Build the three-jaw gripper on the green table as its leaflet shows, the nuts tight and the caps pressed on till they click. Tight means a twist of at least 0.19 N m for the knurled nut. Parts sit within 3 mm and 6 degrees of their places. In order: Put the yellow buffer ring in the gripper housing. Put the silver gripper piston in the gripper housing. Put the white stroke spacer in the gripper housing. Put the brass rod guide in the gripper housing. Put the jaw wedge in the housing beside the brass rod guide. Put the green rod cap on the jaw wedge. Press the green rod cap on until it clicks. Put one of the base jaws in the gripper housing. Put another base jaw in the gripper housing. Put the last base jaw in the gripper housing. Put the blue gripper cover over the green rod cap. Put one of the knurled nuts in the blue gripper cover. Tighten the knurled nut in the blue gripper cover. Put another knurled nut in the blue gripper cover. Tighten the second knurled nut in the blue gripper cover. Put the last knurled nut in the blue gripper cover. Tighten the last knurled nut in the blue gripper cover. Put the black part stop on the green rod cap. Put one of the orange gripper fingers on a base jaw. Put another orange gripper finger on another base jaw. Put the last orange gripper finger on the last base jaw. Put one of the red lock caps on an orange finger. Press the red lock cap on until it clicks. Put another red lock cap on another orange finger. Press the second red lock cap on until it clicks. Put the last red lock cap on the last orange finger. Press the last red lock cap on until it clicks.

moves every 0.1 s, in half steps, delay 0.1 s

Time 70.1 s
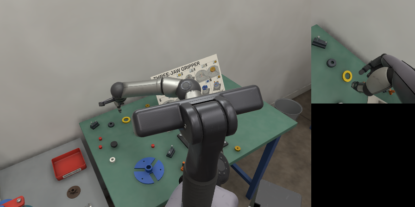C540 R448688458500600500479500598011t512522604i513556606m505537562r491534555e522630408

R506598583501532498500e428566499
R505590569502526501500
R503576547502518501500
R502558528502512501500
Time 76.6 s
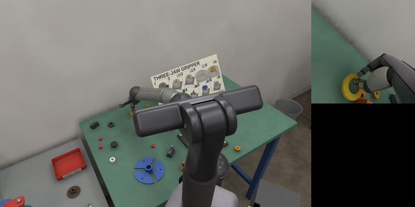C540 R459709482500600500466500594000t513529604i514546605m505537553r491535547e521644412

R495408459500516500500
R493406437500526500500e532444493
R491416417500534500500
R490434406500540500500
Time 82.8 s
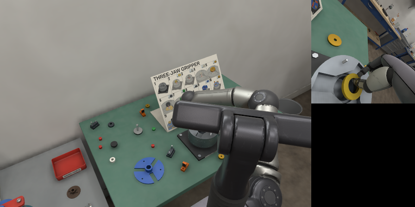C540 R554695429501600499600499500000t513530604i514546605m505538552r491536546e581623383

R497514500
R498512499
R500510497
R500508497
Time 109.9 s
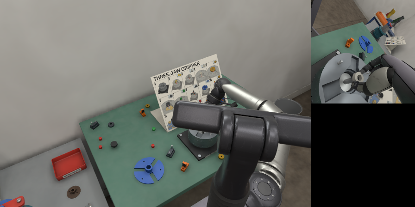C540 R549693429500600500413500450011t513523604i513556605m506537553r491535547e603647379

R501506498
hold
R498504499
R498504499
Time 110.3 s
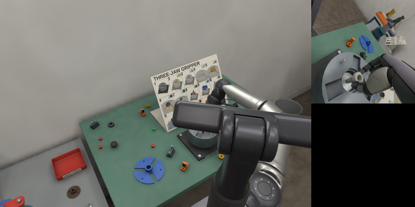C540 R549694429500600500413500450011t513523604i513556605m506537553r491535547e603647379

R498506499
R498508499
R500510497
R500512497
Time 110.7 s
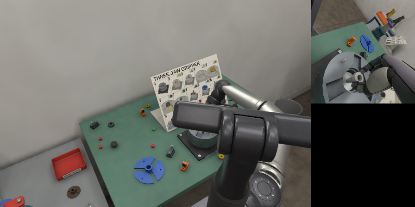C540 R549695429500600500413500450011t513523604i513556605m506537553r491535547e603648379

R500514497
R498512499
R498510499
R498508499
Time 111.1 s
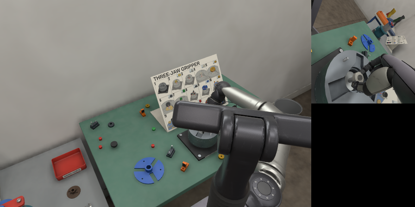C540 R549697429500600500413500450011t513523604i513556605m506537553r491535547e603648379

R498506499
hold
hold
hold
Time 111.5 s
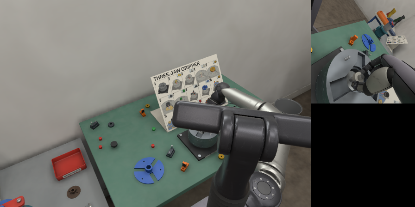C540 R549699429500600500413500450011t513523604i513556605m506537553r491535547e603648379

hold
hold
hold
R497498497
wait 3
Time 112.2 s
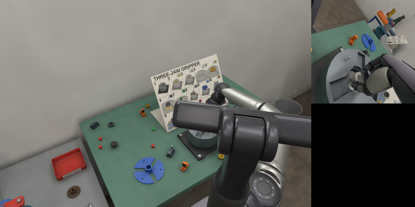C540 R549699429500600500413500450011t513523604i513556605m506537553r491536547e603648379

Rt500508498i501492498m500500499r500501500
Rt500503499i500497499m500500499r500501500
Rt500499500i500501500m500500501r500499500
Rt500498500i500502500m500500501r500499500
Rt500497500i500503500
Rt500496500i500504500
Rt500493500i500506500m500499504r500499504
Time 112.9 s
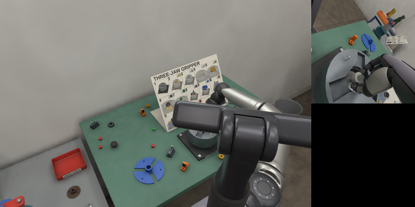C540 R549699429500600500413500450016t513519604i512559605m506537554r491535547e603648379

Ri500505500m500500505
Rm500500505r500499506
Ri500502500m499500505r500500505
hold
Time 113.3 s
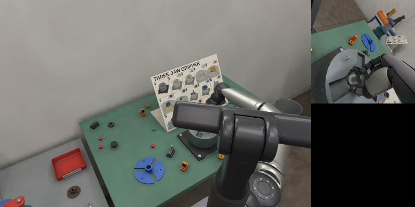C540 R549699429500600500413500450022t513515604i512563605m506537560r492534553e603648379

R500492497t499497500i500502500r500500502
R498486499i500502500m500500501
R498476499t499496500i500502500
R498468499e501498498
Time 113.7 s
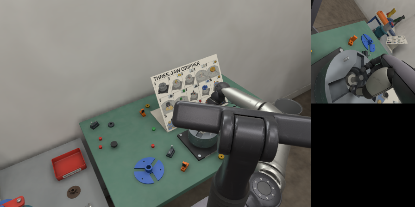C540 R549697429500600500413500450024t513514604i512565605m505537562r492534555e603648379

R500458497t500497501i500499500e503496497
R500452497t500501500i500499500e501496498
R500454497
R498464499
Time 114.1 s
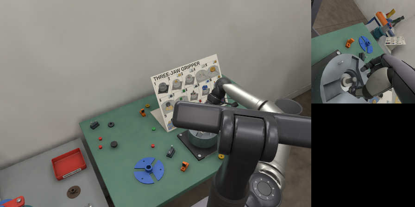C540 R549690429500600500413500450025t512513604i513565605m505537562r492534555e603647379

R498478499t500501500
hold
hold
hold
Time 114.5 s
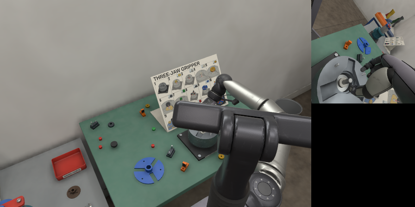C540 R549687429500600500413500450024t513514604i513565605m505537562r492534555e603646379

hold
R509492508500510500500
R522486521500520500500t500495500i500505500
R546490544500536500500t500487500i500513500
R567498564500550500500t500486500i500514500
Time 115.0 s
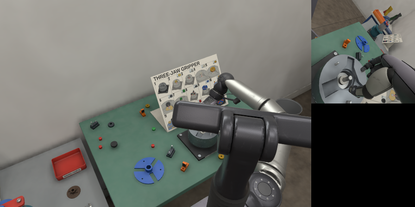C540 R552686432500600500409500458032t512509605i512570605m505537562r492534555e604646378

R582504577500558500500
R589508580500562500500
R584522574500564500500
R577538567501566498500
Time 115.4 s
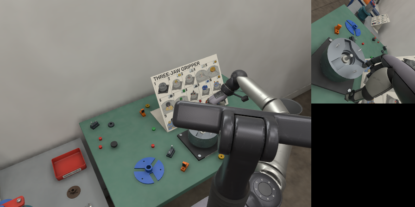C540 R566688445499600499400499491046t512499604i512580605m505537562r492534555e604647378

R571558562501566498500
R566572558501564498500
R555582549503558500500
R545586540501548498500
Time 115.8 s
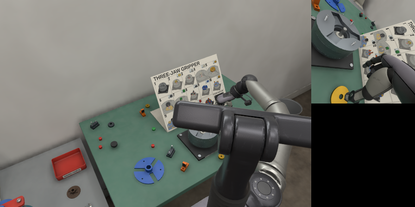C540 R577699455500600499404500528047t512499604i512580605m505537562r492534555e604650378

R528576526501532498500
R517560514501518498500
R506536505
R502516501502504501500
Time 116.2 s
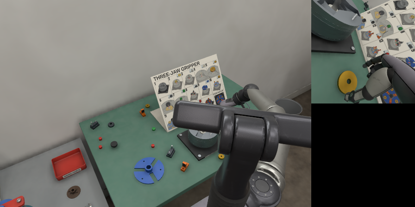C540 R581710459500600500409500541047t512499604i512580605m505537562r492534555e603653379

hold
hold
hold
R498508496
R498520496
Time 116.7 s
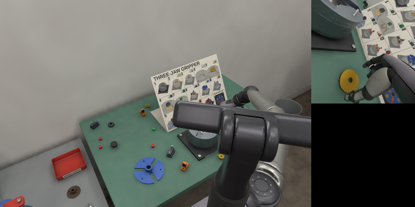C540 R581710459499600500409499542047t512499604i512580605m505537562r492534555e603653379

R500528494
R498530496500498497500
R498526496
R497522497
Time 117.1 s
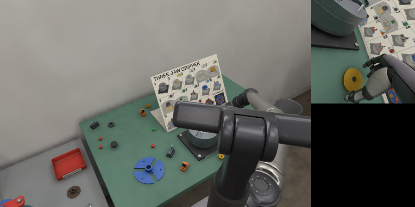C540 R581715459500600500409500542047t512499604i512580605m505537562r492534555e602655380

R500516497500500500500
R498512499
hold
hold
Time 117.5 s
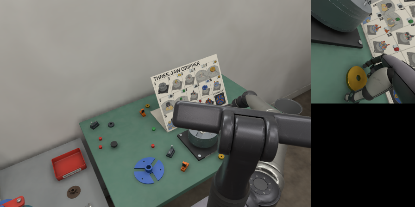C540 R581718459500600500409500542047t512499604i512580605m505537562r492534555e601656380

hold
Rt500505500i500495500
Ri500494500
Rt500505500i500494500
Rt500505500i500494500
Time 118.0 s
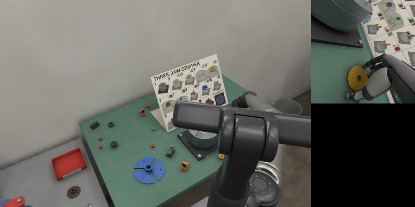C540 R581718459500600500409500542038t513504604i512573605m505537562r492534555e601656380

R500498497t500505500i500494500
Ri500494500
Rt500499500i500499500
Rt501505500i501494500
Rt501511500i501488500m500500498r500500498
Rt501515499i502485499m500500497
Ri501485499r500500497
R498494499t500515498i501484498m500500497
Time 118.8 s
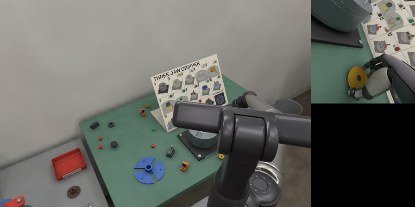C540 R581718459500600500409500542033t513507605i513570605m505537560r492534553e601656380

R498486499t500515499r500500498
R498476499m500500497r500500498
R498466496r500500498
R498464496
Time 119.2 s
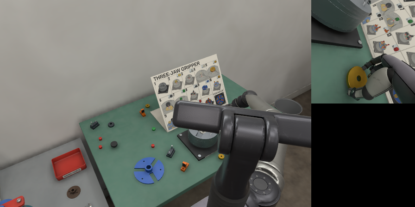C540 R581716459500600500409500542033t512507605i512570605m505537557r492534551e602655380

R498464496m500500498r500501498
R498474499
hold
Rm500501498r500501498
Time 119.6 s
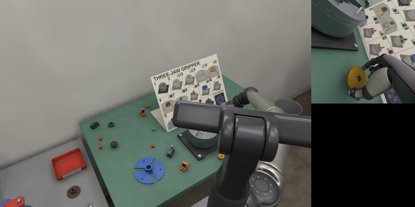C540 R581712459500600500409500542033t512507605i512570605m505537554r492535549e603653379

hold
hold
R497476495500498500500
R494454492500494500500e511492493
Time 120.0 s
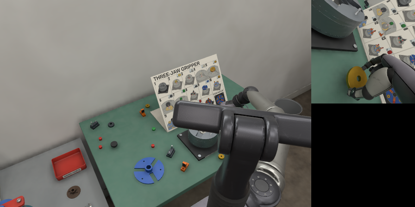C540 R581711459500600500409500542034t512507605i512570605m505538553r492536547e603653379

R483426483502482501500
R472406471503468500500
R458404460501454498500
R450412453501446498500
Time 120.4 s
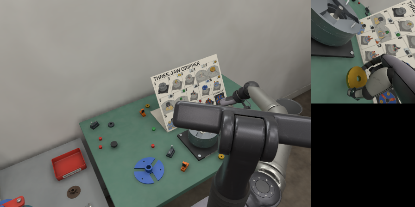C540 R578700456500600501405500531034t512507605i512570605m505538553r492536547e605650378

R443428447500440500500
R438442443500440500500
R432458438500440500500
R423470433502440501500
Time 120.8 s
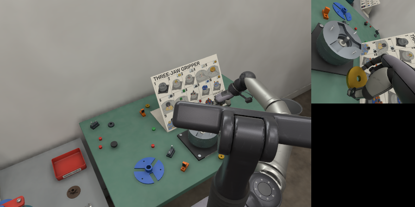C540 R569688448500600501400500498034t512507605i512570605m505538553r492536547e604646378

R416484426502440501500
R412494421502442501500
R418506423502448501500
R430518431502458501500e500510503
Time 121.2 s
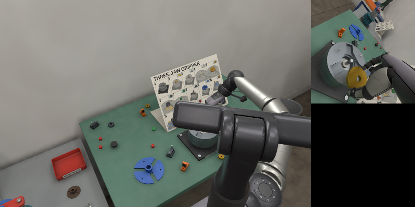C540 R555686436499600502406500465034t512507605i512570605m505538553r492536547e604646378

R455528451502472501500
R478534474
R492524491
R498514496
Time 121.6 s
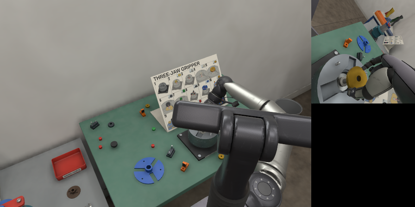C540 R548691429498600503413500451034t512507605i512570605m505538553r492536547e604647378

hold
hold
hold
hold
R501498498
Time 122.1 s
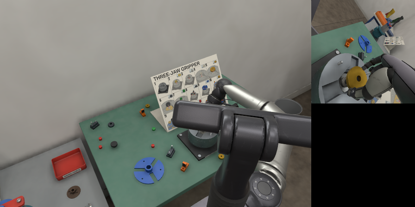C540 R548692429498600503413500450034t512507605i512570605m505538553r492536547e605648378

R504502498
hold
R503504497
R500504497
hold
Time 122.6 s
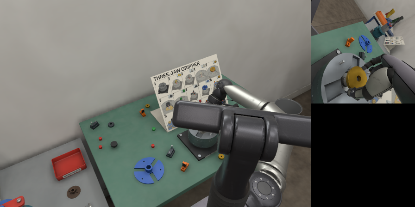C540 R549693429498600503413500451034t512507605i512570605m505538553r492536547e605648378

R498504499
R498504499
R498504499
hold
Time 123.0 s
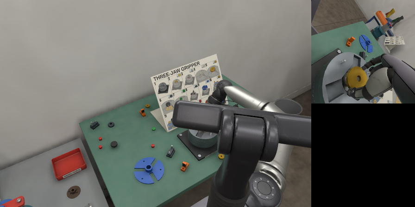C540 R549694429498600503413500451034t512507605i512570605m505538553r492536547e605648378

R498500496
hold
hold
hold
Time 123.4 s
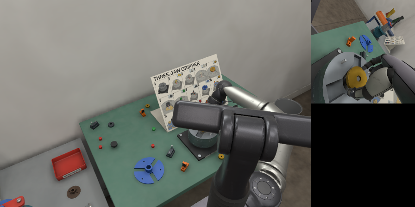C540 R549695428498600503413500450034t512507605i512570605m505538553r492536547e605648378

R498498499t501512499i501489499
Rt500504500i500496500
Rt500499500i500501500
Rt500498500i500502500
